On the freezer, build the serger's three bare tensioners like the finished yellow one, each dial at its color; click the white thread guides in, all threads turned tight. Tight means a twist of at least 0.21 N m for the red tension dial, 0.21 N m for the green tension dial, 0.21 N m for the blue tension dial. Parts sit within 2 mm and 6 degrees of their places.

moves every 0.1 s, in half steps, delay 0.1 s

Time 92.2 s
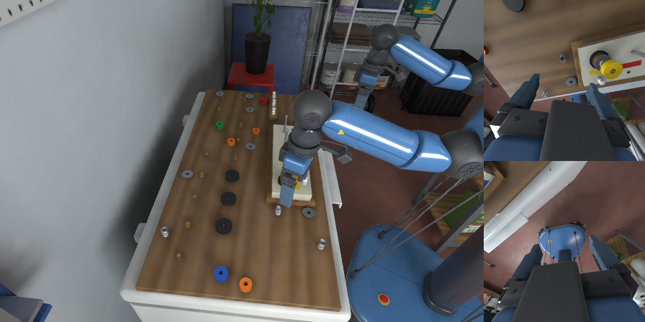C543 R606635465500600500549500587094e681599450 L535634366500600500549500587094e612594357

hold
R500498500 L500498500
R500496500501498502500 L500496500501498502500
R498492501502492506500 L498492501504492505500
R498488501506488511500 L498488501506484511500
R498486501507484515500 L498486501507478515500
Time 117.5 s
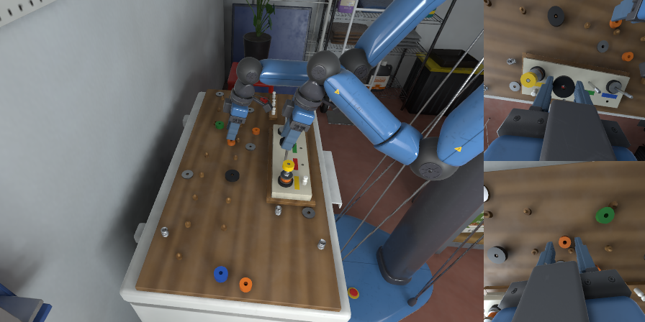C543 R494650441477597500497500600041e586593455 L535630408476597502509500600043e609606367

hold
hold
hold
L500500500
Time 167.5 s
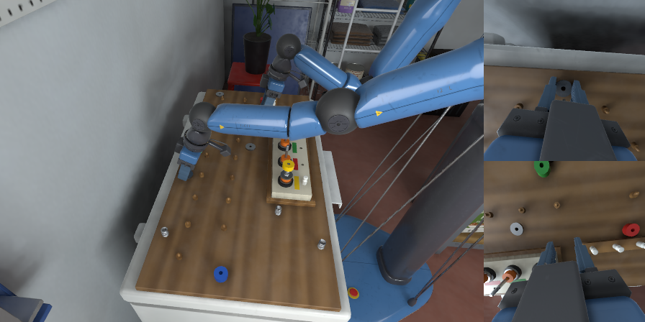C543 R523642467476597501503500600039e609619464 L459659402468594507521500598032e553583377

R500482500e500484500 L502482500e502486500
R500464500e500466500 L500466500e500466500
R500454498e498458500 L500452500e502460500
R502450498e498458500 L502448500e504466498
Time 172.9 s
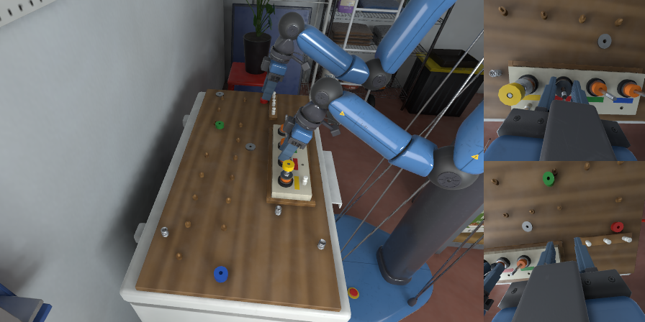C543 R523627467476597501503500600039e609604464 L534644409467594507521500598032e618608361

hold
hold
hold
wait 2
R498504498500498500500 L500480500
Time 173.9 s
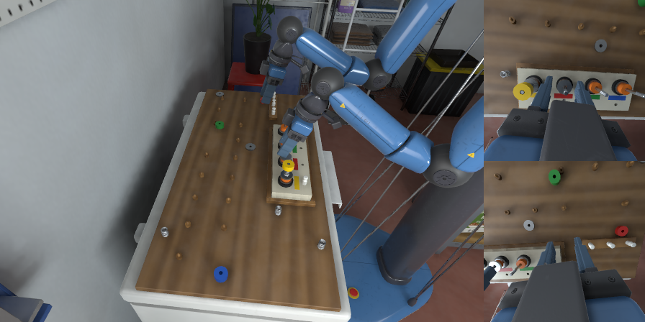C543 R522631463477597498492500600039e609604464 L531633406466594507521500598046e614607363

R479532450500466500509 L425470445499492506484
R477534450500464502500 L415486438499492506500
R479534450500464502500 L414498436501492506500
R479536450500466500500 L412508436501492508500
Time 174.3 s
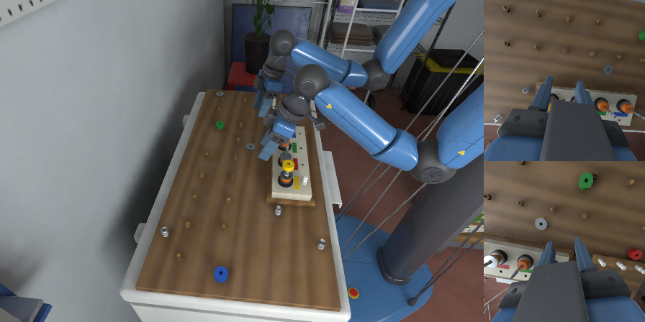C543 R517639452478597492466500594043e606603461 L513630393463593506515500599046e604606364

R479534448500466500500 L412514436501492508500
R481532448500464500500 L414522436499492508500
R481532450498464500500 L414526436499492508500
R482526456498468502500 L412528434499492508500
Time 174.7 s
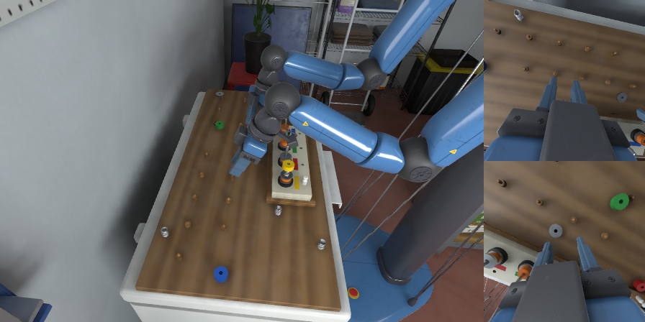C543 R513645442480597487445500584048e603602459 L496634381458591504510500600030e597603363

R485522464500474502500 L412530434501492508500
R490514475500484500500 L412530436501492508500
R495508486500492500500 L412530436499492508500
R498504496 L414530436499492508500
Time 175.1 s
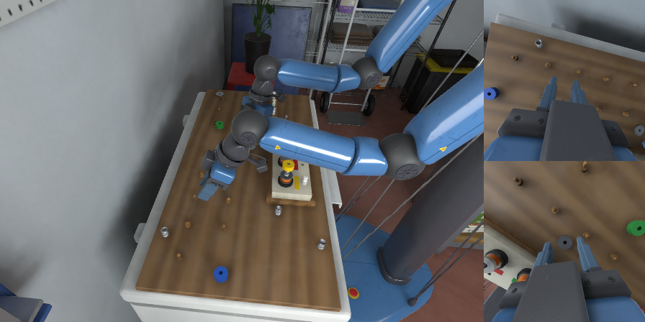C543 R510650434483597484432500573048e598600457 L474641364453588502503500600030e581597359

L415530438499492508500
L423526445499494506500
L434522454499496506500
L457518470500496504500
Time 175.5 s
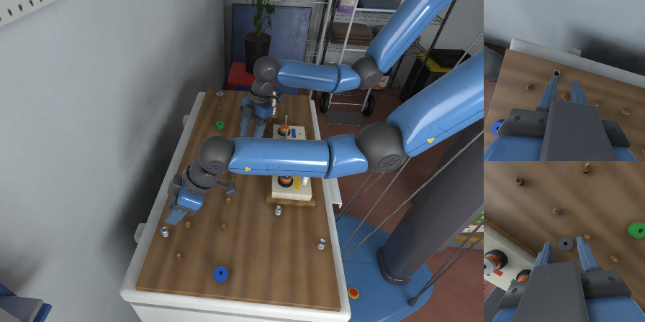C543 R509650434482597484431500573048e598600457 L457647352449586499498500600030e566586354

L479512486
hold
L500498500500500502500
hold
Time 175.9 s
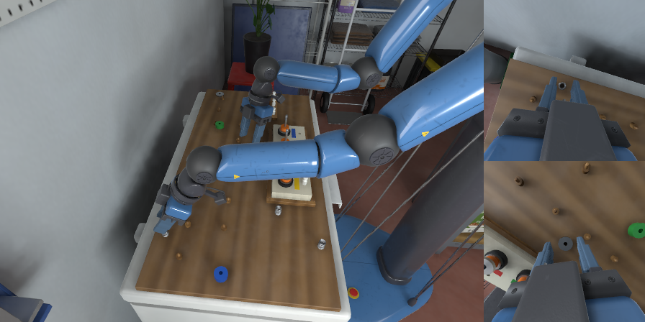C543 R509650434482597484432500573048e598600457 L454648350448585499497500600030e563583354

hold
L500500502
hold
L500500502
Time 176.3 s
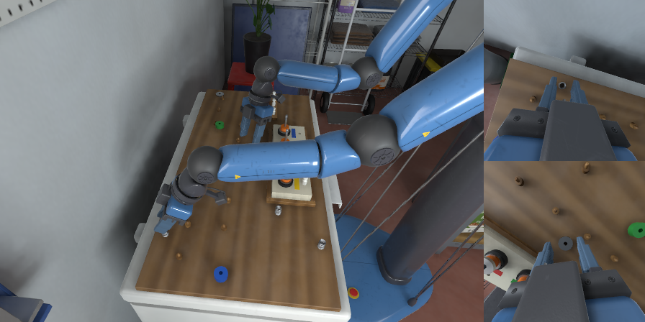C543 R510650434482597484432500573048e598600457 L454648350448585499497500600030e563584354

L500500502
L500500502
hold
hold
L500508500
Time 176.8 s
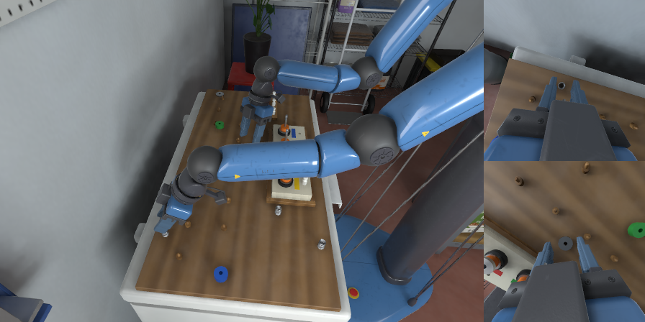C543 R510650435482597484432500573048e598600457 L454649350448585499497500600030e563583354

L500518498
L502524496
L502528496
L502528498
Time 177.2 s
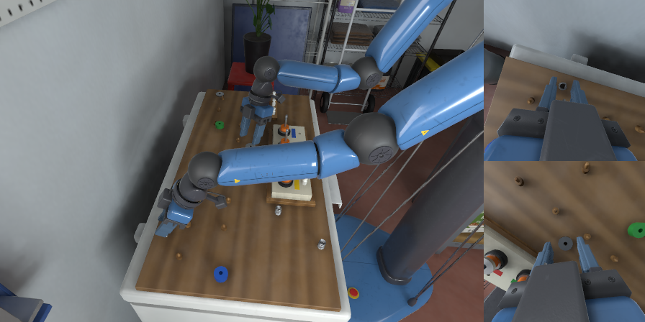C543 R510650434482597484432500573048e598600457 L454654349448585499497500600030e562582353

L500522500
L500514500
L500508500
hold
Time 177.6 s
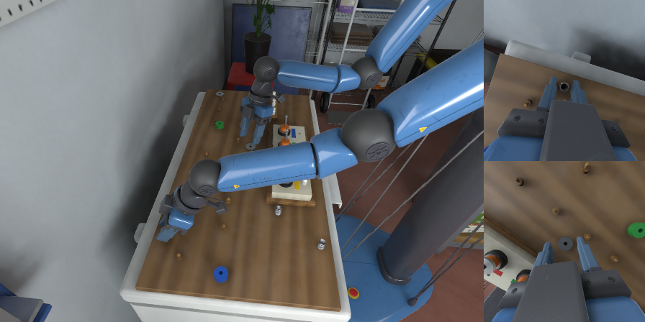C543 R509650434482597484432500573048e598600457 L454658349448585499497500600030e560580353

hold
L502498500500500500482
hold
hold
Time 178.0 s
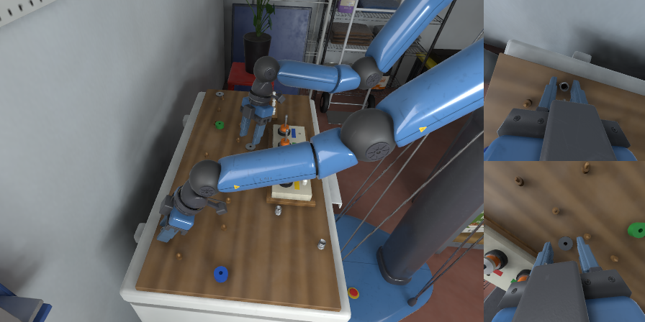C543 R510650434482597484432500573048e598600457 L454658349448585499497500600030e560580353

hold
hold
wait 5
L500498498
hold
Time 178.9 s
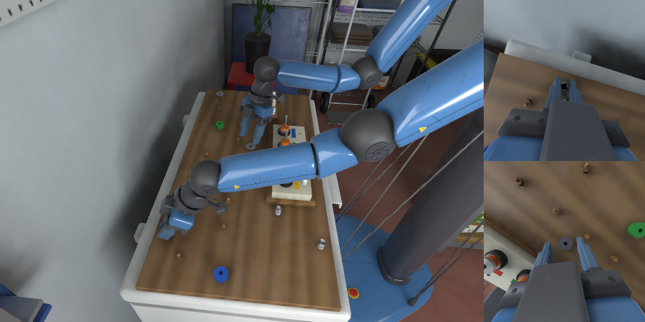C543 R510650434482597484432500573048e598600457 L454658349448585499497500600016e560580353

hold
hold
L506486505
L515472511
L536466525
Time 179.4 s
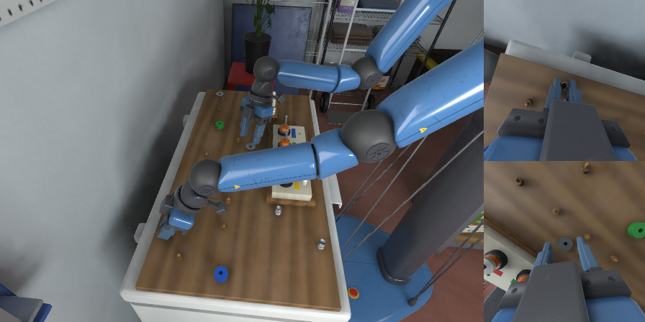C543 R509650434482597484432500573048e598600457 L454656349448585499497500600016e561582353

L555464539
L572466551
L581466558
L585468560
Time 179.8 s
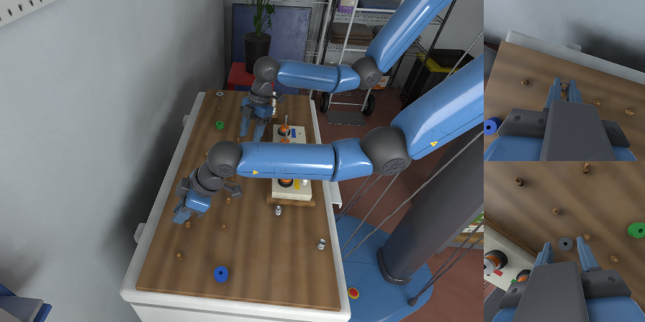C543 R509650434482597484432500573048e598600457 L465649357448585499497500600016e576594357

L585468562
L585468562
L585468562
L585472562
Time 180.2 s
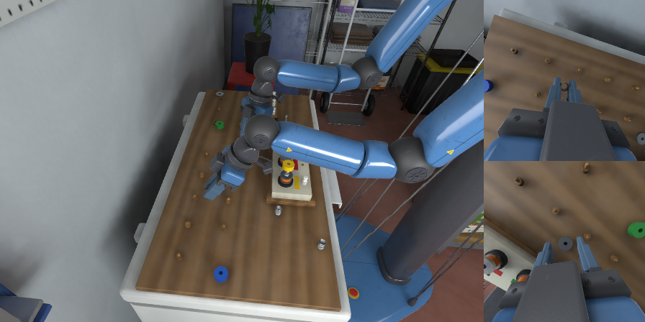C543 R510650435482597484432500573048e598600457 L484641371447585499497500600016e593602361

L585472562
L585474562
L585476562
L585478562
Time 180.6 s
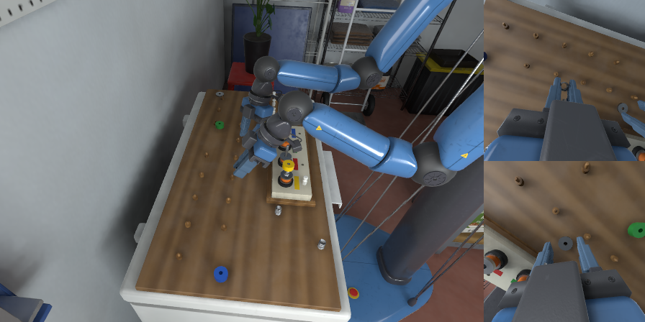C543 R510650435482597484432500573048e598600457 L505634386448585499497500600016e610607362

L584482564
L584486564
L583488562
L575492555
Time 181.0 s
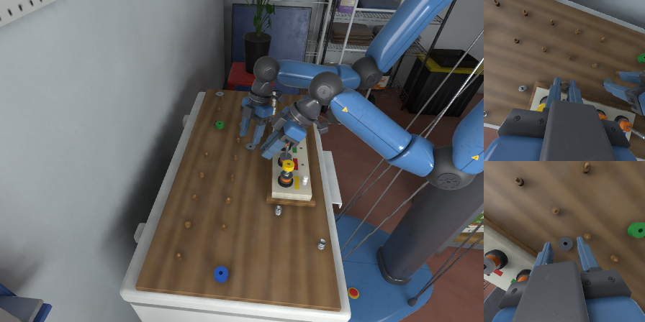C543 R510650434482597484432500573048e598600457 L521631398448585499497500600016e617608361

L562496546
L541500530
L521502516
L507502507
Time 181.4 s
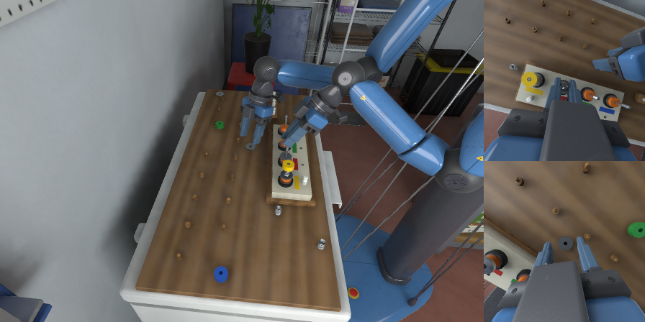C543 R510650435482597484432500573048e598600457 L535629407448585499497500600016e622608359

hold
hold
hold
L500500500
L500504500
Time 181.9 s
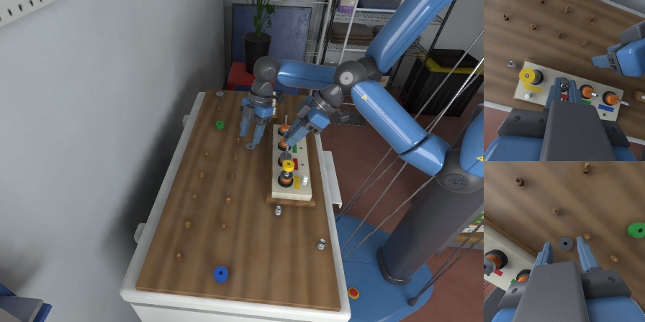C543 R510650434482597484432500573048e598600457 L535630408448585499497500600016e622608359

L500508500
L500510500
L502510500
L502510500
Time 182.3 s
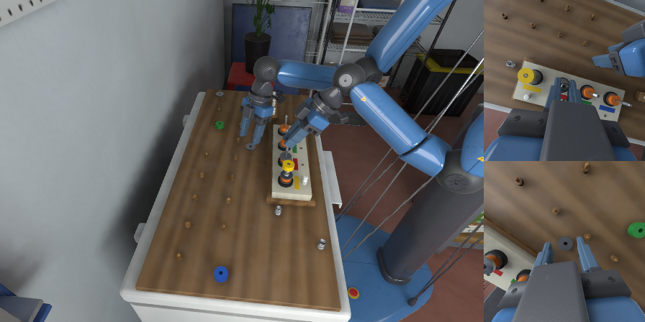C543 R510650434482597484432500573048e598600457 L535632408448585499497500600016e623608359

L500508500
L500504500
hold
hold
R500508500 L500516500
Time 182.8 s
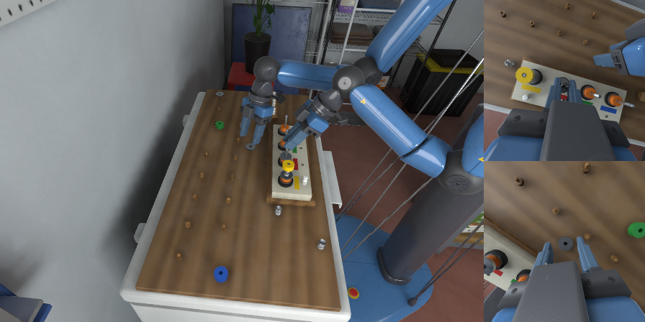C543 R510650435482597484432500573048e598600457 L535633408448585499497500600016e623608359

R500516500 L500530500
R502526500 L500536500
R502530500 L500532500
R500528500 L502522500
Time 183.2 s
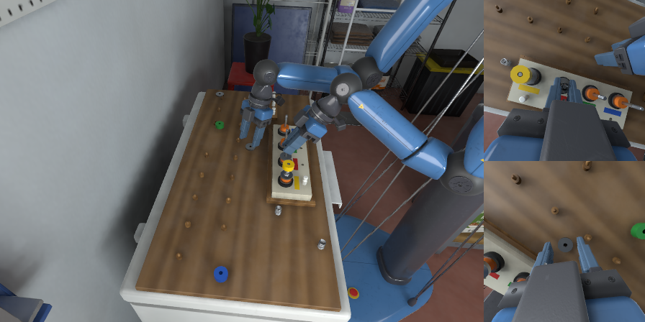C543 R510655435482597484432500573048e599600457 L535639408448585499497500600016e624608357

R500522500 L502510500
R500514500
R500508500
hold
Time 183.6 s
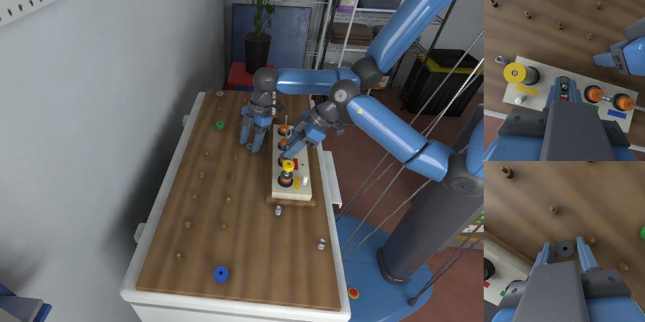C543 R510659435482597484432500573048e599600457 L536642408448585499497500600016e625608357

hold
R500498500500500500480 L500500500500500500512
hold
hold
hold
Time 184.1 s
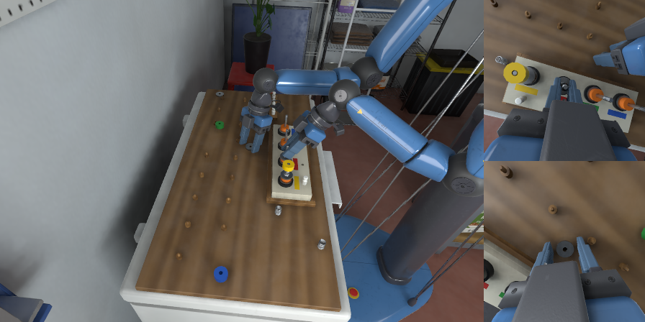C543 R509659434482597484432500573046e599600457 L536642408448585499497500600018e625608357

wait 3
R500500500500500500494
hold
hold
L500474500
R502498500 L500448498
